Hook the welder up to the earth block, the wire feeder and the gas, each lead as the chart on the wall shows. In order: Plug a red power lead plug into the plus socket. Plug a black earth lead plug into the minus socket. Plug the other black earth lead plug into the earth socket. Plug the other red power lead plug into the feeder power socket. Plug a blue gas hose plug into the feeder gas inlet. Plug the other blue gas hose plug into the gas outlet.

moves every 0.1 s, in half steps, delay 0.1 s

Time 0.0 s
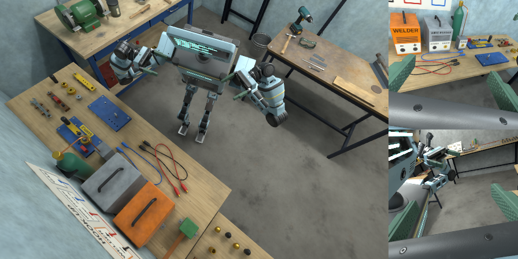C563 R473686430594506465465507407110e403754470 L555692402414529458458505591110e640734391

hold
B503499495
B512497482
B524493465
B535489449
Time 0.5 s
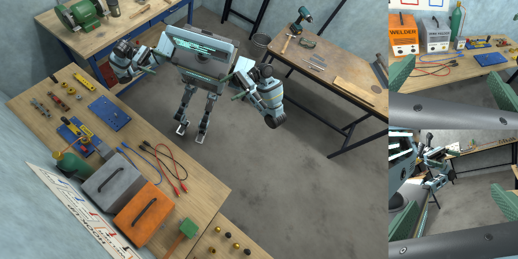C563 R468686430592506460460507409110e398754474 L549691398412529463463505593110e631734382

B542486438
B545485433
B544486434
B540487441
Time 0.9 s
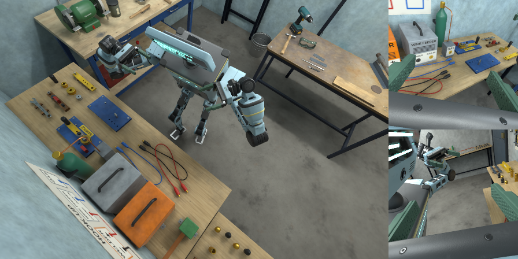C563 R445686429584506446445507417110e387754483 L519692384407529478479505598110e605734359

B533490452
B522493467
B510497484
hold
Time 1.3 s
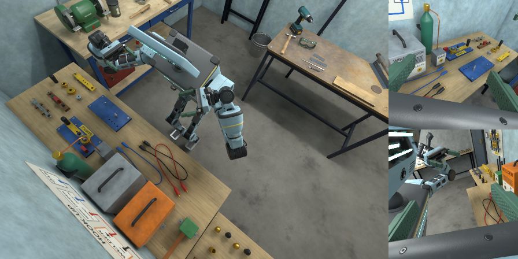C563 R427687431576506435435508424110e377754494 L496692377405530491492505600110e572734338

hold
hold
hold
hold
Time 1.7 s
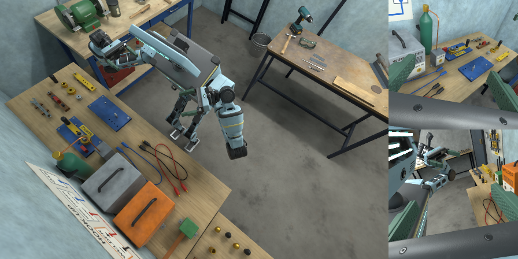C563 R429686432576506435435507424110e377754494 L497692378405529490491505599110e573734339

hold
hold
L474496498507496493489
L444494496516490484479
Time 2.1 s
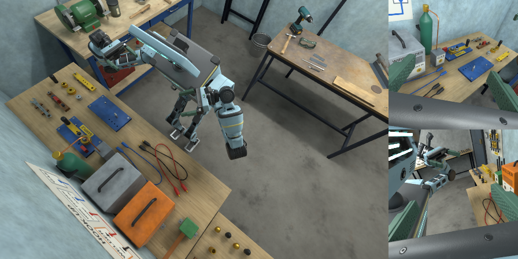C563 R429686432576506435435507424110e377754494 L495691377406531490490503599103e571732338

L429500490521486479500
L430508484523482477492
L437518477523478479500
L445526472523476481494
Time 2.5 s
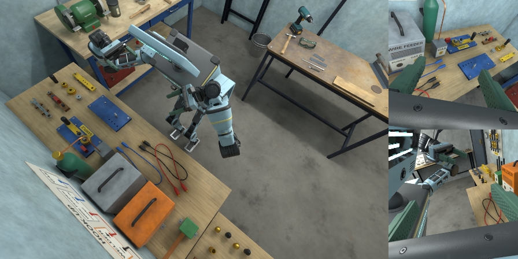C563 R429686432576506435435507424110e377754494 L482692375412546486480491598081e561722336

L452532465523474481500
L457536462521472483495e486478502
L463540459518470484500e494484501
L470544455518470484495e488494500
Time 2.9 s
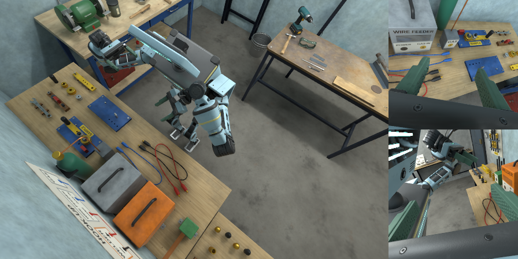C563 R429686432576506435435507424110e377754494 L472699368423560478459480589070e552717336

L470548453518470484500e492490501
L472548452516468486495e494490501
L481548451514466486500e492492501
L487552450514466486496e498490500
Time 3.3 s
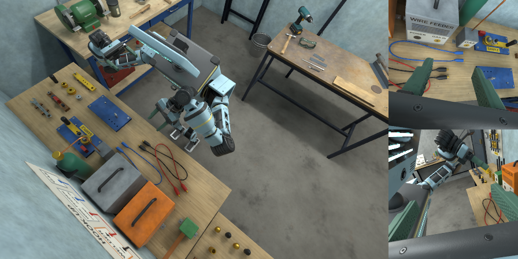C563 R429686432576506435435507424110e377754494 L465711356439573470435475572060e550715337

L493554447512466488500e504498499
L500556443510466489497e500504500
L502558444508464489500e504500499
L504554444506464489496e502496498
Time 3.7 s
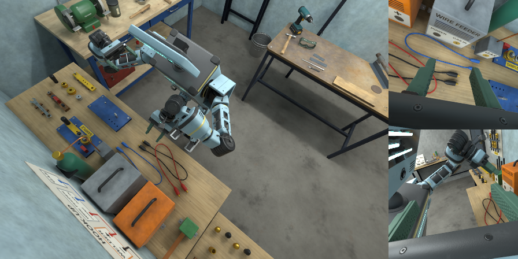C563 R429686432576506435435507424110e377754494 L464721346453580463419476553053e550715337

L506556444506464489500e496504499
L508558445508464489496e490512499
L514556443506464489500e496502499
L522554443502462488497e502496500
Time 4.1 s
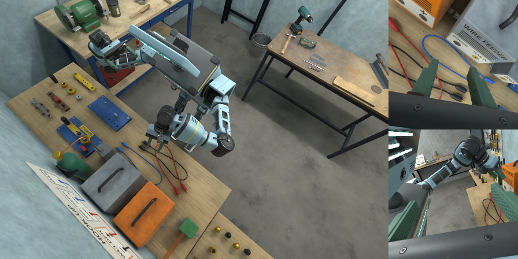C563 R429686432576506435435507424110e377754494 L466735332473586456405483525045e550716337

L530550442497462490500e508502499
L536550442497464492497e510502499
L542550441495464491500
L546548442493462491497e510504499
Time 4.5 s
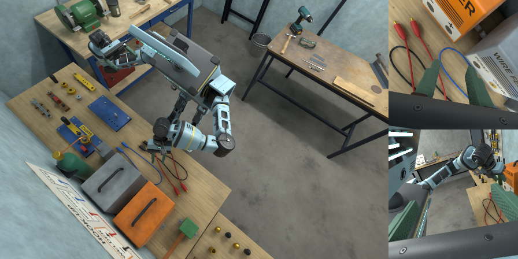C563 R429686432576506435435507424110e377754494 L473746320493586450401490498039e552716337

L550550444491462491500e506510499
L550546444491464491497e506510499
L548548444493464489500e500500500
L546548444493464491500e498500500
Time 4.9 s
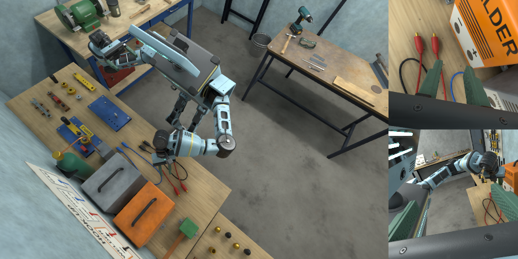C563 R429686432576506435435507424110e377754494 L484757307514583446405497470033e553718336

L543564449493466491500e498520498
L538578457493470493500e492532497
L524576473495482495500
L510568489498492498497
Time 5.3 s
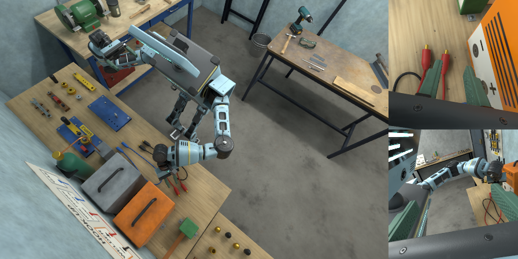C563 R429686432576506435435507424110e377754494 L491770298529580447412499452033e552721336

L504544499
L500514498
L500500500
hold
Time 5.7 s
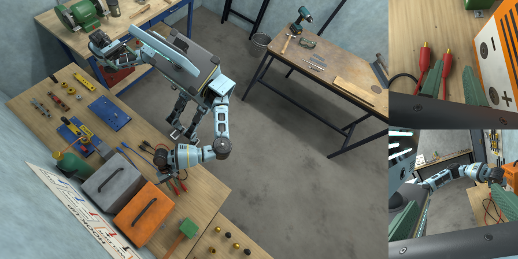C563 R429686432576506435435507424110e377754494 L492777298530580448413500450030e551726336

hold
hold
L509522495
L516546490
L520562487
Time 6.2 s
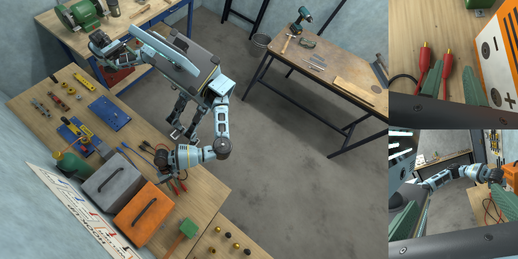C563 R429686432576506435435507424110e377754494 L493782297530580448413500450030e553728336

L518564486
L514558490502498500500
L507544493
L502524498
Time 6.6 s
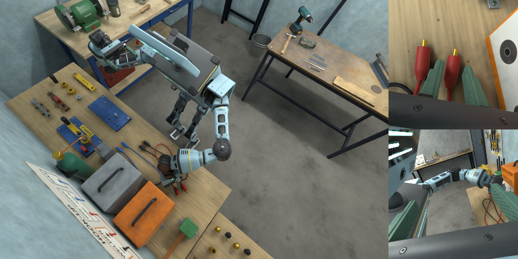C563 R429686432576506435435507424110e377754494 L496794295530580449414500449030e554733336

hold
L500500500
L500500500500500500470
hold
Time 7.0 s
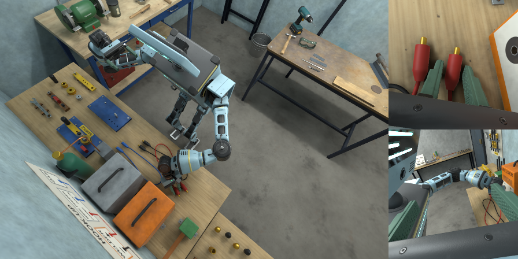C563 R429686432576506435435507424110e377754494 L496795295530580449414500449028e554733336

hold
hold
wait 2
L503470506500508500500
L506438513500518500500
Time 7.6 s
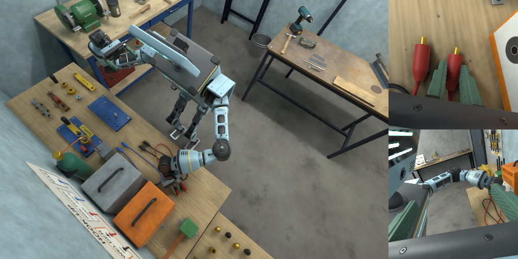C563 R429686432576506435435507424110e377754494 L496795295530580449414500450020e555733336

L507418519500526500500e546456502
L505418525500532500500
L497434524500536500500
L493460521500538500500
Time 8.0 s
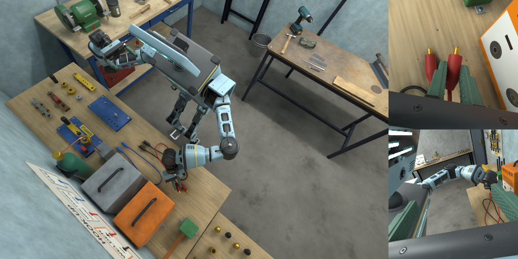C563 R429686432576506435435507424110e377754494 L497779299520580444406500466020e563726337

L487480518500538500500
L483492518500538500500
L482498516500538500500
L484500516500538500500
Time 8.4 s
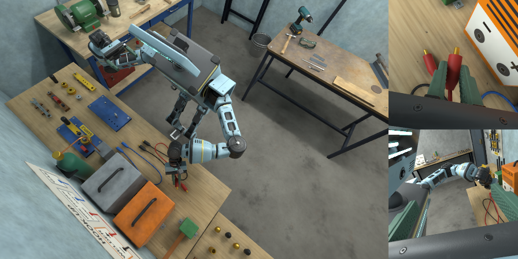C563 R429686432576506435435507424110e377754494 L495774303503580440400500494020e570724338

L484502516500538500500
L484502516500538500500
L482502514500538500500
L480504511500538500500e519496507
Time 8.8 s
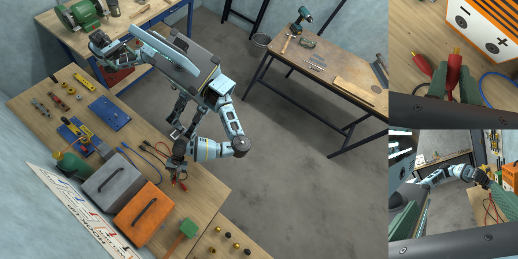C563 R429686432576506435435507424110e377754494 L491774306486580441402500522020e576725339

L479506509500538500500
L475510507500538500500
L468522496500538500500
L462536485500534500500
